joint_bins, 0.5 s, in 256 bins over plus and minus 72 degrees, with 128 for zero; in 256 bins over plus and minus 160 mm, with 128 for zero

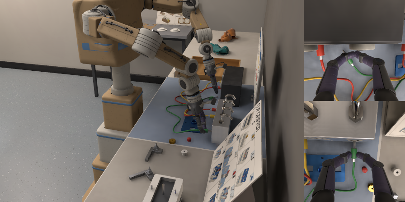R joints 86 28 -124 78 -43 -10 -129, 502 -276 906, 31 2 -95, 2 -100 -1, 9, tips 0 -14 146, 0 11 146. L joints 86 8 -125 72 -36 -7 -109, 509 103 915, 33 -19 -92, 3 -98 22, 0, tips 0 7 143, 0 -4 142. Torso joints 634. Base. Camera 648 -1442 1647, -28 84 -46, 95 30 -2

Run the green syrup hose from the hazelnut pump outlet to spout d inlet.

128 127 128 126 128 129 128 0 128 142 116 128 111 110 128 127 128 126 128 129 127 0 128 145 142 128 103 149 128 128 128 128
